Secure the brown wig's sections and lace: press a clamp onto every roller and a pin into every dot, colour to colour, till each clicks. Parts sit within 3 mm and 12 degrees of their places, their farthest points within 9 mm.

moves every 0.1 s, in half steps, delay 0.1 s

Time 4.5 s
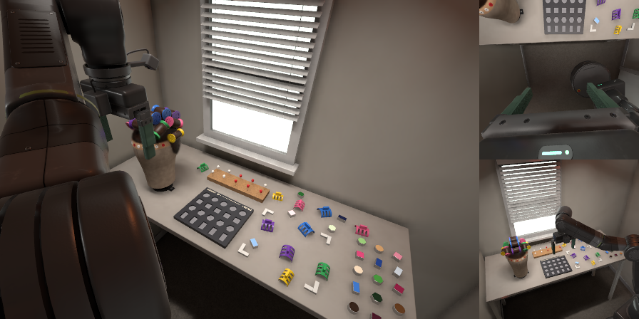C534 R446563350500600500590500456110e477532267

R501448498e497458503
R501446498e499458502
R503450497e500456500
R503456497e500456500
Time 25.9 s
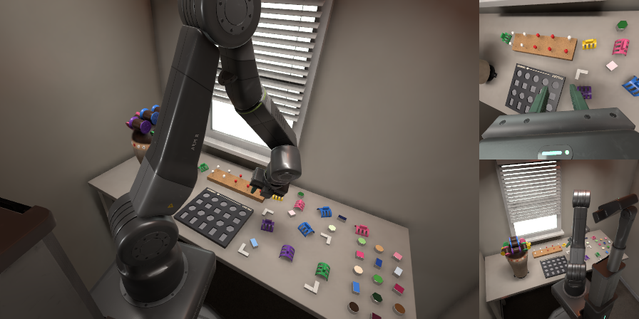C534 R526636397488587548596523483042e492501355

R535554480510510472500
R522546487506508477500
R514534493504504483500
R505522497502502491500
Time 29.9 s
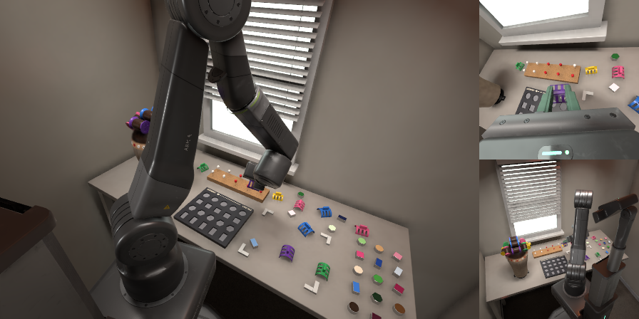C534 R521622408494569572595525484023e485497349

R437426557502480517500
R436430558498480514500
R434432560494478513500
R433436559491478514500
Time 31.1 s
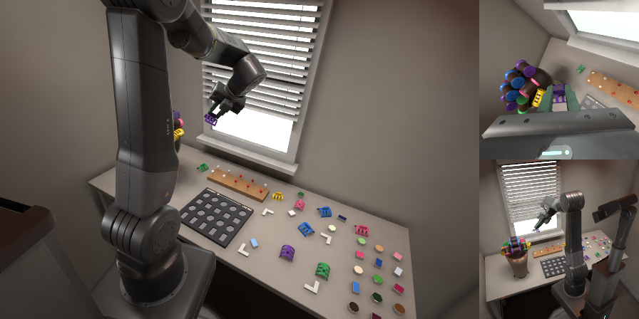C534 R478582448450576541586551511023e464494353

R428468562470498496500
R430474559468502492500
R432482553466506490500
R440492547469512487500
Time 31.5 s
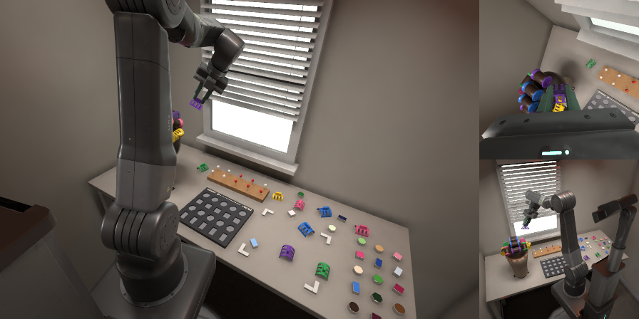C534 R463575461452585521587549501023e461497365

R448498540472514484500
R456502531472516484500
R461508525473518483500
R469512518474520481500
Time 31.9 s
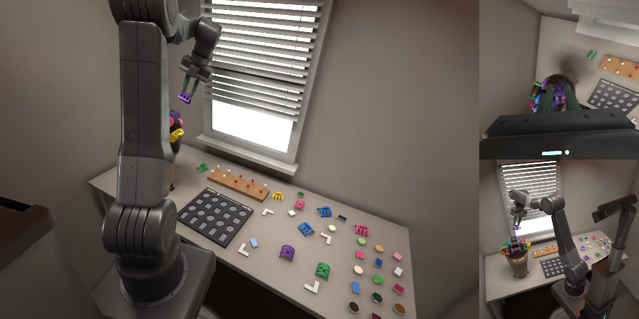C534 R451575471463593504591537481023e455502378

R474514512475520480500
R478520508478520479500
R479524503478520479500
R481528497480516483500
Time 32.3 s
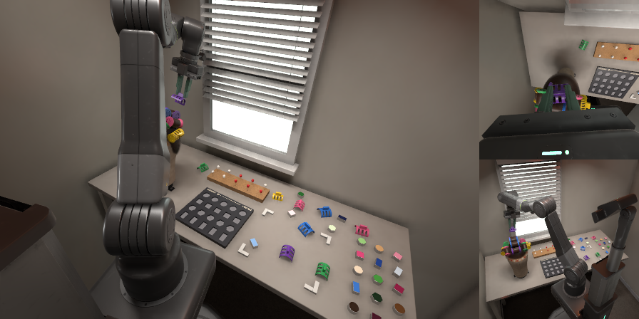C534 R445578474477597490591518462023e450508388

R487530494483512486500
R492524491488508490500
R496516492491506492500
hold
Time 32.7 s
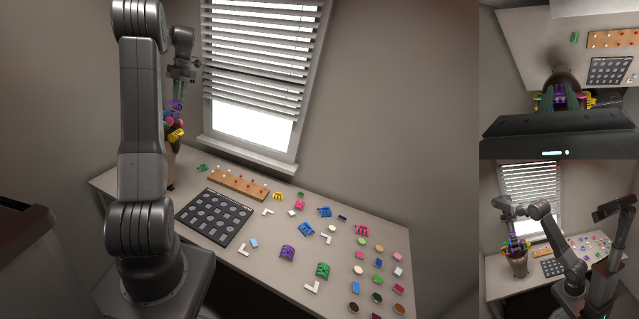C534 R442584474486597479588502452023e446512394

hold
hold
hold
hold
R504498495
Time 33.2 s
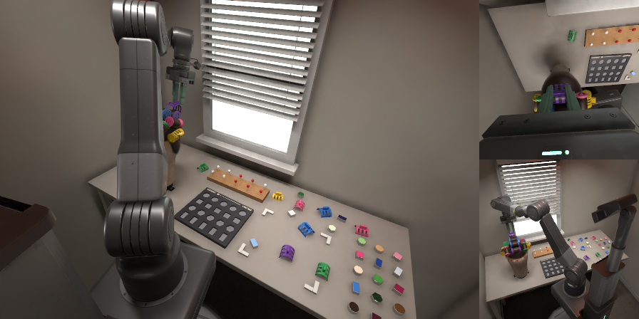C534 R442585474488597478587500451023e445513395

hold
hold
hold
R497508487
R495518478498500499500
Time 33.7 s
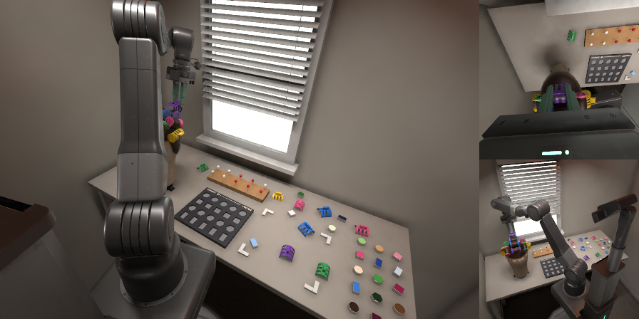C534 R442585473488597478587500451023e446513395

R492518475
R491516480
R490514481
R491514482
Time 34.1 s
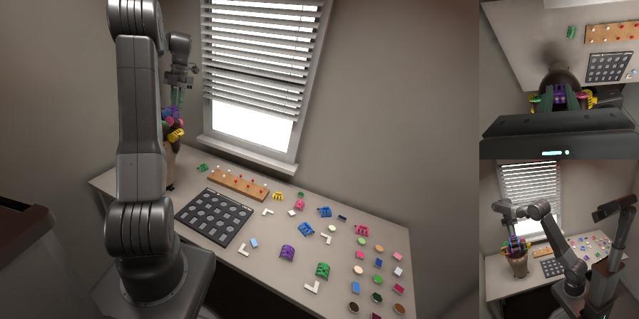C534 R440589469488597477587499451023e445511392

R491516480
R488522477
R489524475
R488524474
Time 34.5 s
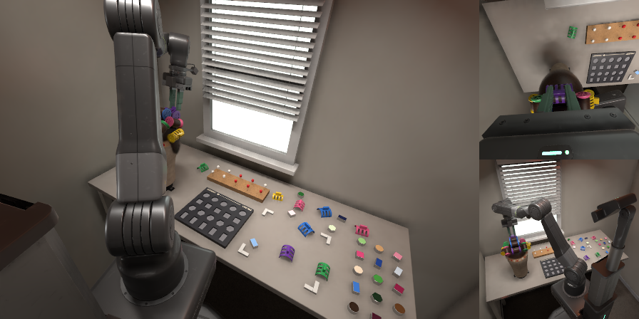C534 R440590469488597479587500451023e445509390

hold
R491522477
R497514485
R502504494
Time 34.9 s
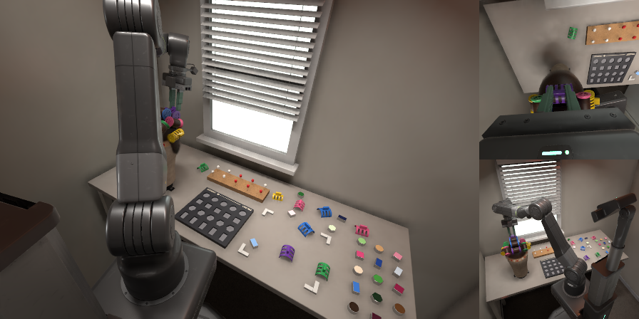C534 R440590469489597480587500451023e444509389

R506496499
R509492502
hold
hold
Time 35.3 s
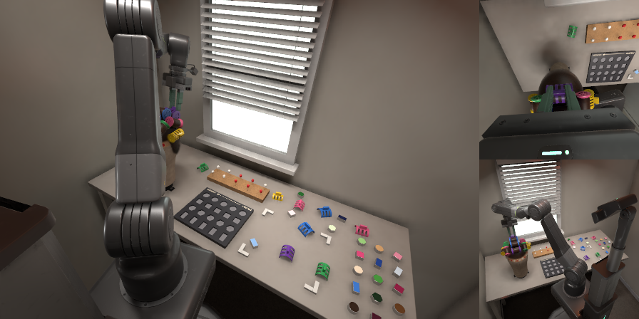C534 R440590469488597478587499451023e445511391

R506492502500500500512
hold
hold
hold
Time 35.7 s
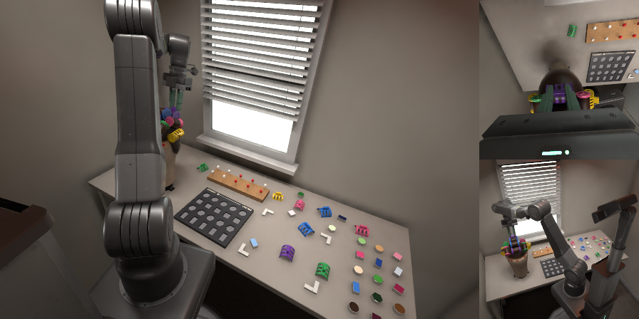C534 R440590469488597477587499451023e445511392

R509490502500500500500
R504496498
R501496498500500500489
R505482507
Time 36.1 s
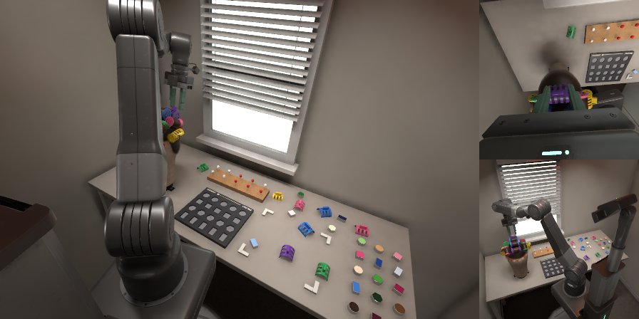C534 R441589469488597477587499451035e445511392

R514468514503500500500
R531460516515496504500
R549458510525494508500
R575470495530492507500
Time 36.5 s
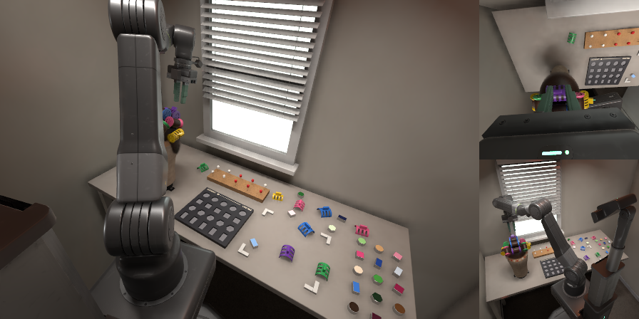C534 R445583473487598484588504453024e447510391

R593492482529492503500
R602510471523496501500
R605520465518500500500
R603526461514502499500
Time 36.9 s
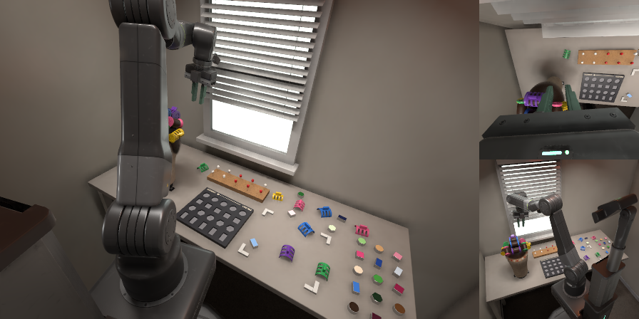C534 R465582468484599502590515458024e455503380

R600530458510502498500
R597534458508504496500
R597536456508506496500
R595538454507506495500
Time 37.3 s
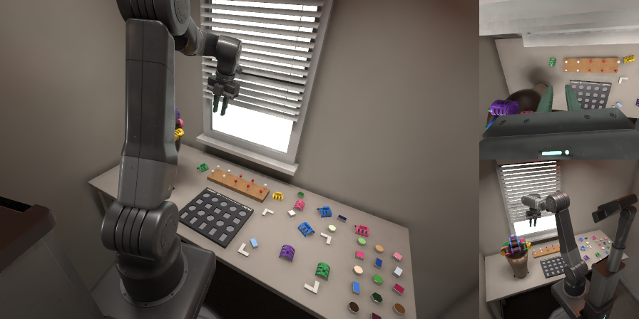C534 R487589460486598510589517457024e462500373

R595542454507506495500
R594544456504508495500
R592546455504508495500
R591548456505506494500
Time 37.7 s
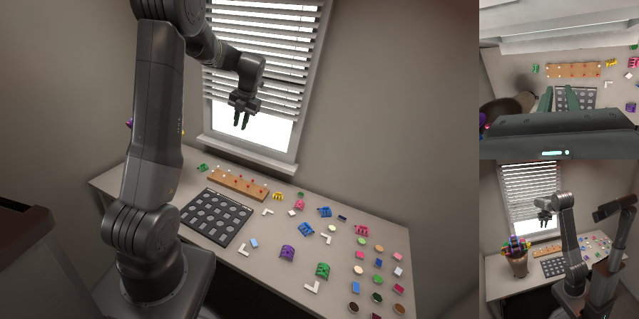C534 R507598450489598515587517453024e468500370

R590548455505506494500
R590550455504508493500
R588552454504508493500
R587554455504506493500
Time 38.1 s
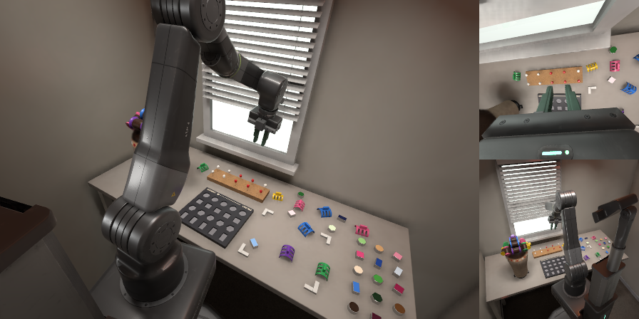C534 R527610440494598518585515449024e477502371

R587556455504504493500
R585560454502504491500
R584560455502502491500
R581562458503500490500
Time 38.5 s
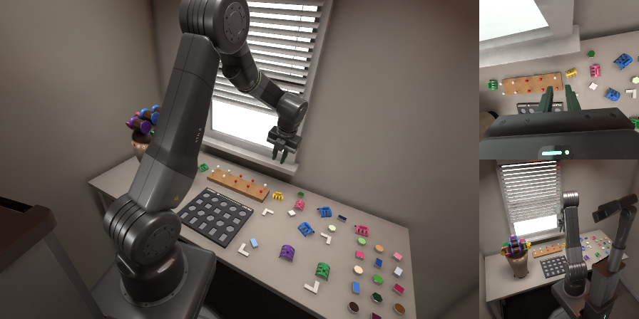C534 R546622431499598521584512447024e488506373

R579566459503500487500
R575572461503496487500
R570574462502492486500
R557572469500492487500
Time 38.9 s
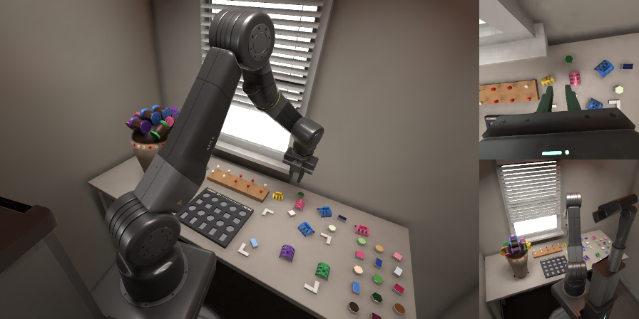C534 R563638422507597523586506450024e501513376

R538564477501494490500
R519548487501494493500
R508532494498496496500
R501516498
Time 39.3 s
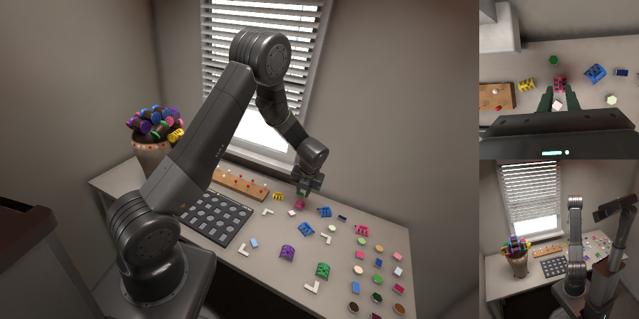C534 R571651418512597523589501454024e511521379

R498504499
hold
hold
hold
hold
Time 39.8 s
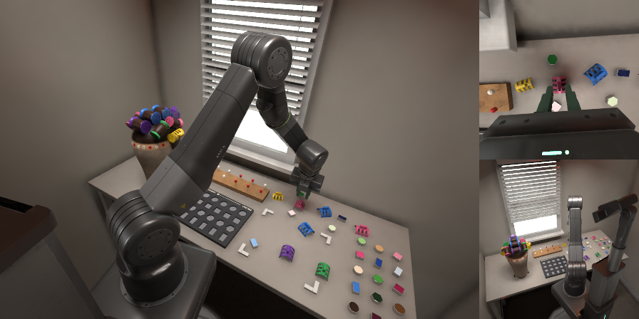C534 R571652418512597523589500454024e512522380

R497498500
R494498501
hold
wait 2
R500510500
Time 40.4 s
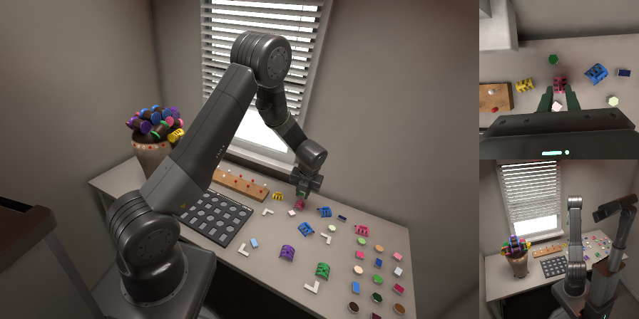C534 R571652418512597523589500454024e511522380

R500522500
R498532499
R497532500501500498500
R497530500
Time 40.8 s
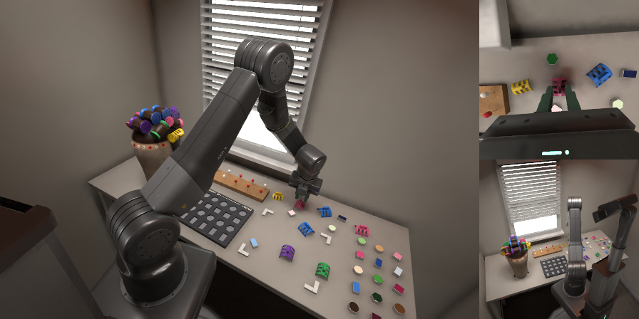C534 R571658418512597523589500454024e513525382

R498522499
R498512499
hold
hold
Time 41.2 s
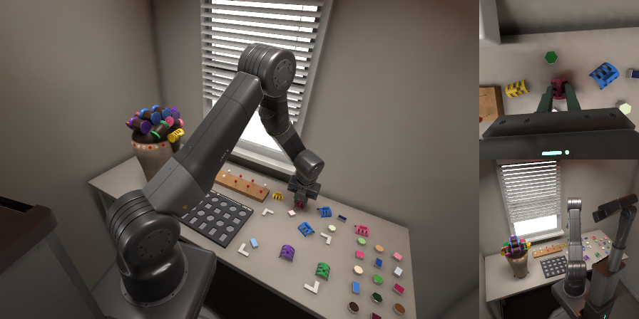C534 R571662418512597523589500454024e516528384

R498496499500500500476
hold
hold
hold
hold
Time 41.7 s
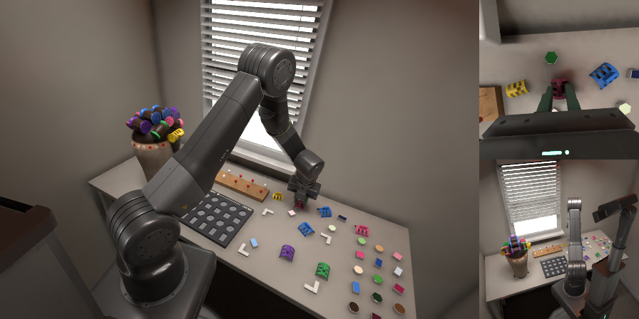C534 R571662418512597523589500454024e516528384

hold
R497496497
R496478499502500501500
R493454502503502503500
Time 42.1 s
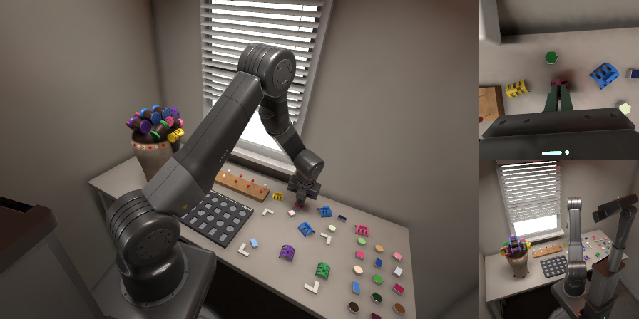C534 R571662418512597523589500454006e515528384

R478428505504506508500
R458412509504508514500
R442408514504508517500
R429410516506508518500
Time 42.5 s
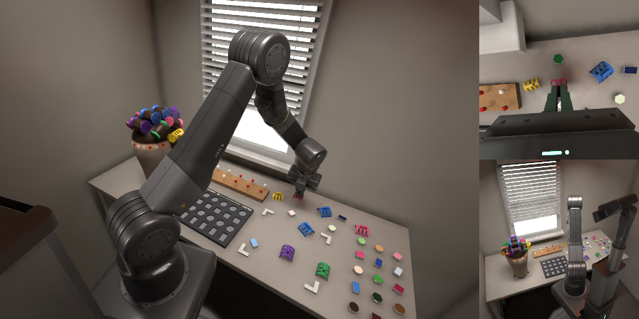C534 R566648420508596525587506451006e509519379

R421416520505508519500
R418420520503508518500
R414422522502506517500
R410424521502506517500
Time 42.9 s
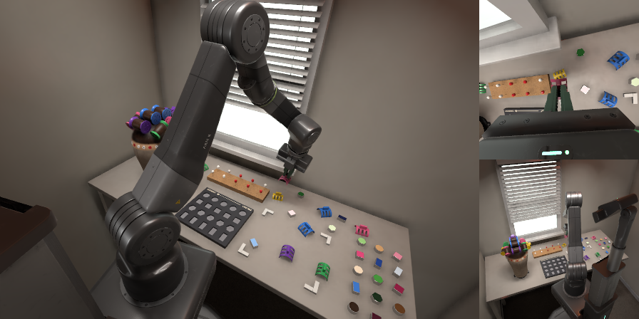C534 R551630424497596528582519446006e495509372

R410428521502504517500
R410430521502504517500
R408432523502504517500
R406434523500502516500
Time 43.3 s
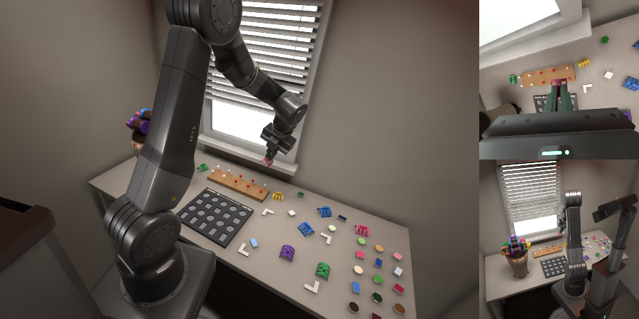C534 R532614429487595530577529443006e482501365

R404436522500502516500
R402438520499502517500
R401442522499502517500
R400444523499500517500
